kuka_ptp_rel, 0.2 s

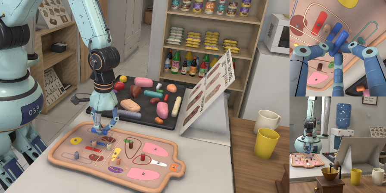R joints 15 26 117 6 29 -111, 392 -113 64, -1 1 -100, -1 100 1, 13, tips 0 -17 146, 10 8 144, -10 8 144. Torso joints 255. Base. Camera 685 -869 582, -18 88 -43, 97 24 8

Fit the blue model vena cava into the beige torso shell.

PTP_REL {A1 1.18, A2 0.62, A3 -0.62, A4 0.83, A5 -0.17, A6 1.39}
GRIP(0.0)
